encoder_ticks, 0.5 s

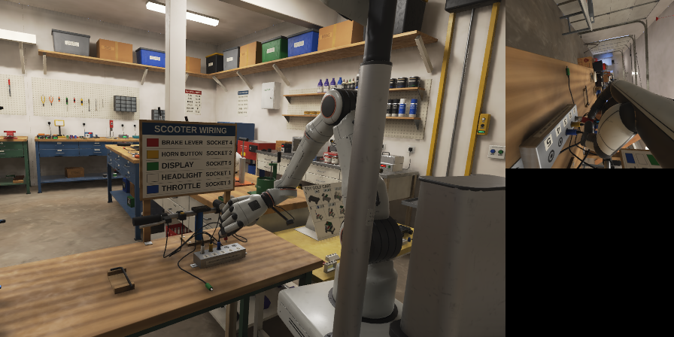R joints -1 18 124 -83 -81 13, 515 242 101, 47 54 -70, -62 76 18, 0, tips 25 52 154, 26 80 156, 9 63 89, -14 61 80, -31 59 73. Torso joints 512. Camera -478 556 522, 91 -38 -16, -38 -92 5
2037,2256,3457,1102,1123,2200,0,25,52,154,26,80,156,9,63,89,-14,61,80,-31,59,73,512

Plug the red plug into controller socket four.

2110,2393,3411,1208,988,1934,0,25,56,152,27,74,154,9,64,90,-15,61,80,-30,58,74,512
